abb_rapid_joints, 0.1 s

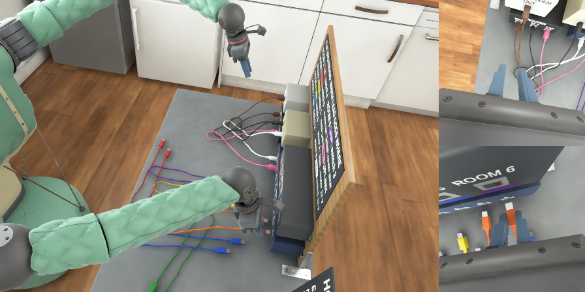R joints 96 27 -102 73 -100 65 -134, 1038 -118 53, 41 3 -91, 7 -100 0, 14. L joints 118 56 -112 95 90 -72 42, 887 415 214, 39 2 -92, 6 -100 0, 22. Torso joints 451. Camera 968 -635 902, -10 68 -72, 97 23 8
T_ROB_R: MoveAbsJ [96.2,26.7,-101.7,72.9,-99.7,65.0,-133.5], vmax, fine, tool0;
T_ROB_R: g_MoveTo 14.0;
T_ROB_L: MoveAbsJ [118.1,56.1,-112.4,95.1,89.8,-71.8,41.7], vmax, fine, tool0;
T_ROB_L: g_MoveTo 21.9;
Set_torso [451.5];

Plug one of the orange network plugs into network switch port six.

T_ROB_R: MoveAbsJ [96.1,26.5,-101.6,72.5,-99.6,65.0,-133.5], vmax, fine, tool0;
T_ROB_R: g_MoveTo 0.0;
